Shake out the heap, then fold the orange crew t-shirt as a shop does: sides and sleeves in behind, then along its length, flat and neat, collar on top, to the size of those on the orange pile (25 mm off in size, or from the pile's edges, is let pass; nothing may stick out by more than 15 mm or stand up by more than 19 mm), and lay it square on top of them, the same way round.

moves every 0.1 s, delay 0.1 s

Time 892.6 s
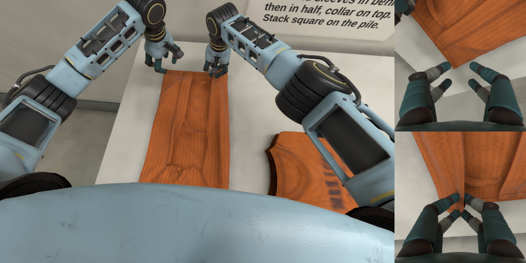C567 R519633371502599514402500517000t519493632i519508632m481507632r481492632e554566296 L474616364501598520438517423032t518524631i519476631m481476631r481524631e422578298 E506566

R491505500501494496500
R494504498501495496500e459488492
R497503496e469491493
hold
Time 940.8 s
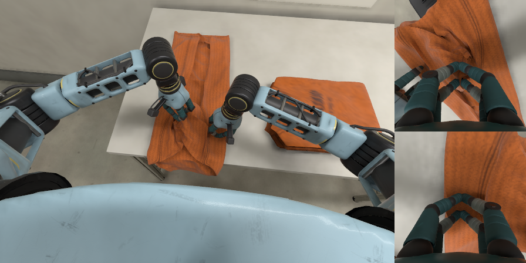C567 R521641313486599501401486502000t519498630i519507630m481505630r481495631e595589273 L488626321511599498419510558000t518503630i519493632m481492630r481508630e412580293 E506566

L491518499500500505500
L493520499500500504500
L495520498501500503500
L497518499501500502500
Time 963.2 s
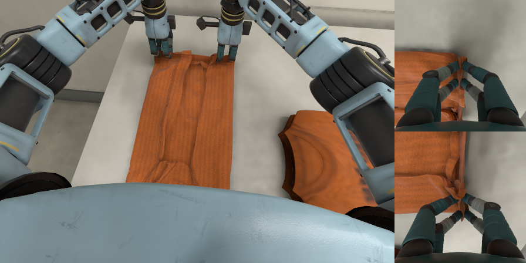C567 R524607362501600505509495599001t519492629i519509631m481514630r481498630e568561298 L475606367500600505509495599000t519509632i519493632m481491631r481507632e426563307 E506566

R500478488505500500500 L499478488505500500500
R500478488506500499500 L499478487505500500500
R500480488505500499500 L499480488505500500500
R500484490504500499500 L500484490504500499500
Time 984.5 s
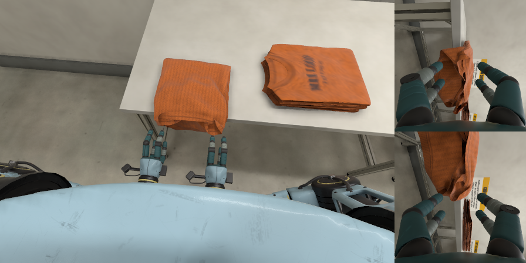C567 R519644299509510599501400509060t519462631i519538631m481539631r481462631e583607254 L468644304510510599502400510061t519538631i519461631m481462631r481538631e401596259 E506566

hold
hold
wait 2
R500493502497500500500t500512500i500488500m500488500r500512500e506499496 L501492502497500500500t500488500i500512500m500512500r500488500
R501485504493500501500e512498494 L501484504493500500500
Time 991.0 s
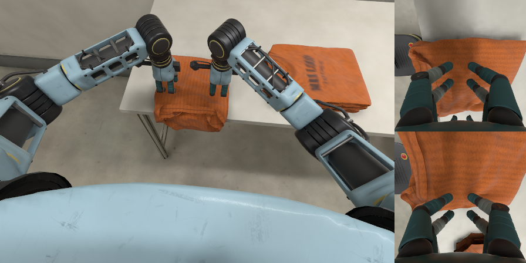C567 R520627348502599516510484598025t519479631i519521631m481520631r481480631e571587285 L478627350501599516510484598025t519521631i519480631m481479631r481520631e415576296 E506566

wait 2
R522493497 L513500496497500500500
R542488495 L526501493494500500500
R555483493 L537502490492500501500
R553482494 L541502489491500501500
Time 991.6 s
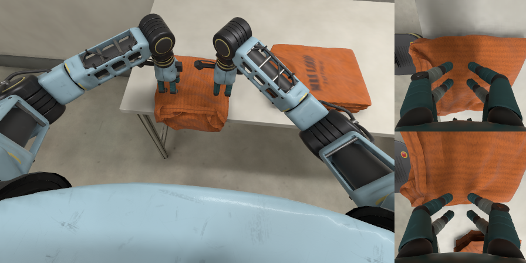C567 R526625347502599516510484598025t519479631i519521631m481520631r481480631e576588283 L481627350501599513510487599025t519521631i519480631m481479631r481520631e419577298 E506566

R542484495 L541502489491500501500
R531487496 L538504490492500500500
R518492497 L526514492494500500500
L514525495
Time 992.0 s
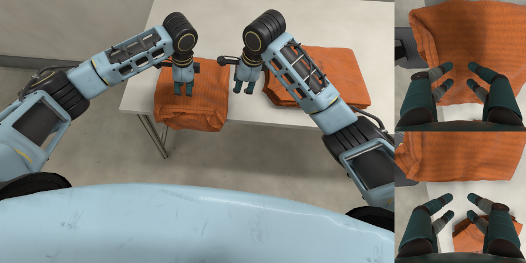C567 R540620346501599516510484598025t519480631i519521631m481520631r481480631e586587280 L493628346500600503510497599025t519521631i519480631m481479631r481520631e430578302 E506566

L504529497
L500527499
L500518499
L500511499
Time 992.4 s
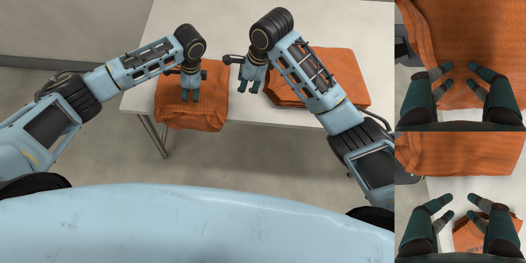C567 R542619345502599516510484598025t519480631i519521631m481520631r481480631e587587279 L497636345500600499510501600025t519521631i519480631m481479631r481520631e435580301 E506566

hold
L500499499
L499484499t500500501r500500499
L499469501
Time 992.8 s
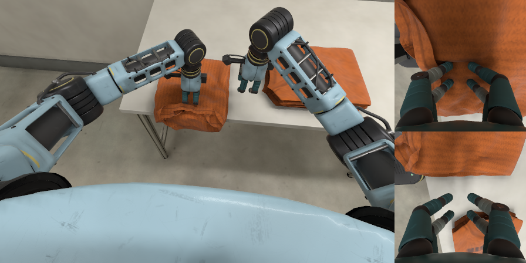C567 R542619345502599516510484598025t519480631i519521631m481520631r481480631e587587279 L497639345500600500510500600025t519521631i519480631m481479631r481520631e435581301 E506566

L497465513
L495471526
L494484537
L494495539
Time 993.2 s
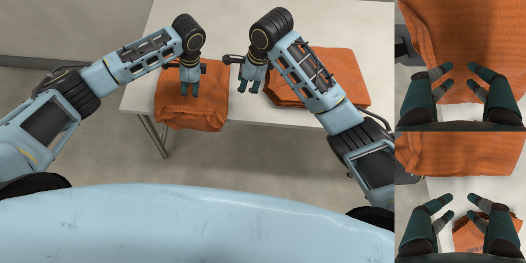C567 R542619345502599516510484598025t519480631i519521631m481520631r481480631e587587279 L497630349500600500510500600025t519521632i519480631m481479631r481520631e435577303 E506566

L495511529
L497524515
L498529505
L499527500
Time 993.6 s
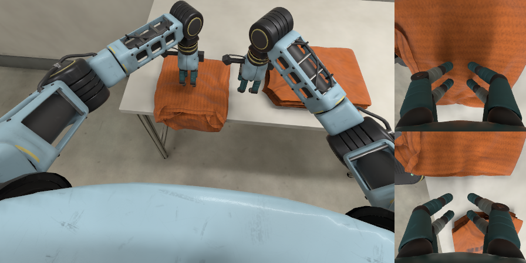C567 R542619345502599516510484598025t519480631i519521631m481520631r481480631e587587279 L495631359500600499510501600025t519521632i519480631m481479631r481520631e441574305 E506566

L499519499
L499511498
L500505499
L500499499
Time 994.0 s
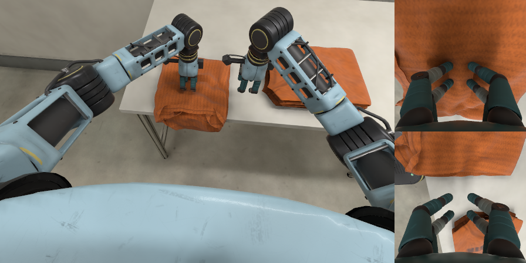C567 R542619345502599516510484598025t519480631i519521631m481520631r481480631e587587279 L495639360500600500510500600025t519521632i519480631m481479631r481520630e443576304 E506566

L499484499t500500499i500499501r500501501
R498501499 L498469498
R488504500 L491465491503500500500r500500501
R476509501 L482470482505500500500
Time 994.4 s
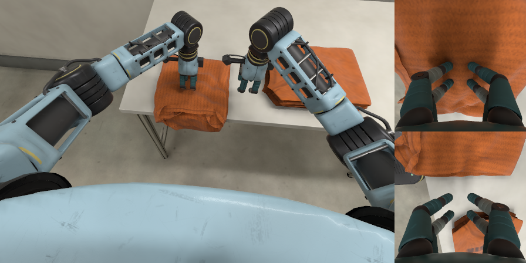C567 R542619345502599516510484598025t519480631i519521631m481520631r481480631e587587279 L495635360500600500510500600025t519521631i519479631m481479631r481521631e441575304 E506566

R466512502 L474482476507500499500
R462513503 L471491473507500499500
R462514503 L471497473507499499500
R465513503 L473499474506499499500
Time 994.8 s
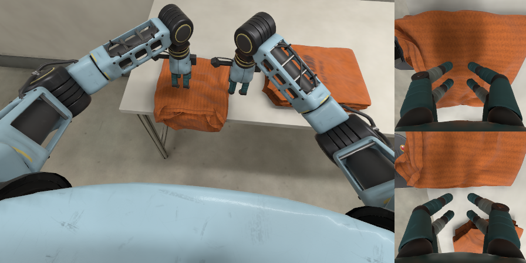C567 R533623346502599515510484598025t519480631i519521631m481520631r481480631e581588282 L488627354501600508510492599025t519521631i519479631m481479631r481521632e428576302 E506566

R475510501 L481500481504500500500
L490500489502500500500
hold
L500500498
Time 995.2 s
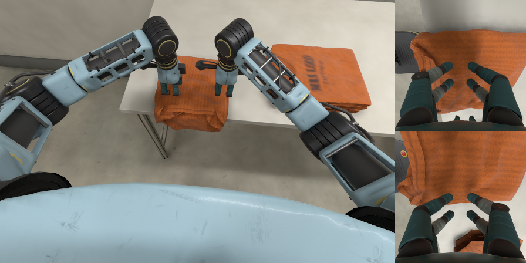C567 R524627347502599516510484598025t519480631i519521631m481520631r481480631e574588283 L482627348502599514509486599025t519521631i519479631m481479631r481520632e418578297 E506566

hold
hold
R498499497498500501500 L499499498498500500500
R496500495495500501500 L498499498495500501500
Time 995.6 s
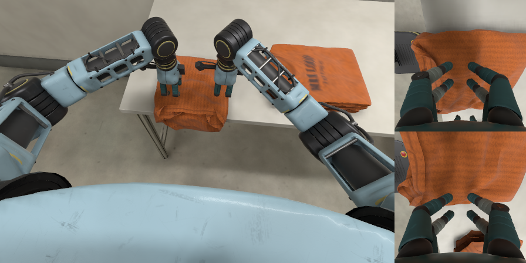C567 R524627347502599516510484598025t519480631i519521631m481520631r481480631e574588283 L481627347502599514509486599025t519521631i519479631m481479631r481520632e417578297 E506566

R493501493491500501500 L498500498492500501500
R491503492488500501500 L497502498489500501500
R490504492486500502500 L497504498487500501500
R491506492486500502500 L497505498486501502500
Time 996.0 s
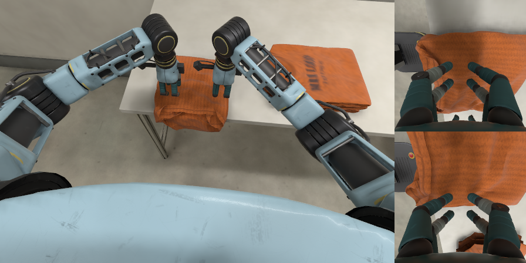C567 R522627345501600508510492599025t519480631i519521631m481520631r481480631e571588285 L480628347501600506509494599025t519521631i519479631m481479631r481520632e419578298 E506566

R493508493486500502500 L497507498486500502500
R494509494486500502500 L498508498487500502500
R496510496488500502500 L499509499489500501500
R498511498490500501500 L500510499491500501500
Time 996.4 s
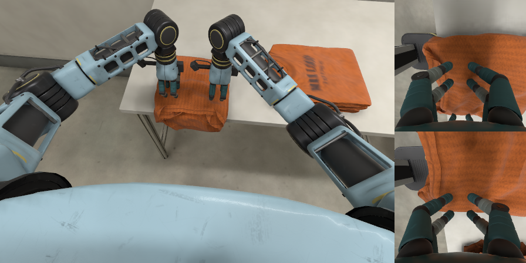C567 R519630343499600491510509599025t519480631i519521631m481520631r481480631e565585287 L479630346499599490509510599025t519521631i519479631m481479631r481520632e423577300 E506566

R499513498 L501513499
R501515499497500500500 L500516499
R501515498 L500516499
R501513499 L500513499
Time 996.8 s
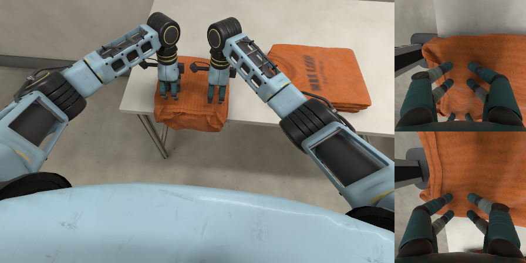C567 R518634342498598482510518598025t519480631i519521631m481520631r481480631e561584288 L479634346498598481509519598025t519521631i519479631m481479631r481520632e427578300 E506566

R501508499 L500508499
hold
hold
Lt500500501r500501500
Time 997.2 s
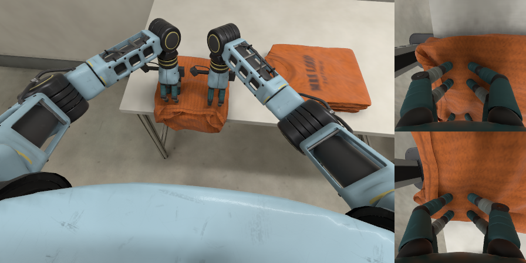C567 R518638342498598481510519598025t519480631i519521631m481520631r481480631e561584288 L479638346498598482509518598025t519521631i519479631m481479631r481520631e428579300 E506566

R500500499
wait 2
R500500497502500500500t500496500i500504500m500504500r500496500 L500501497501500500500t500503500i500497500m500497500r500505500
R500500496503500500500t500484500i500518499m500516500r500484500 L500501496502500500500t500517500i500485500m500485500r500519499
R500500494504500500500t500484500i500522499m500516500r500483500 L500501495503500500500t500522499i500484500m500484500r500523499
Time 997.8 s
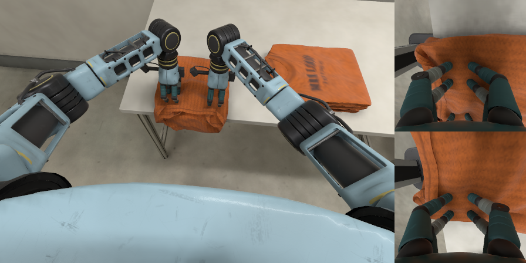C567 R518638342498598483510518598028t519477631i519522631m481522631r481478631e561584288 L479638346498598483509518598028t519522631i519478632m481478631r481521631e428579300 E506566

R500500494504500500500i500521498m500513500r500487500 L500501495503501500500t500521499r500523499
R500500495504500499500i500515498m500507500 L500501495503501500500t500515499r500517499
R500501495 L500501495503500500500t500508499r500512499
R500500495502500499500i500505500 L500501495t500503500i500503499m500502500r500503500
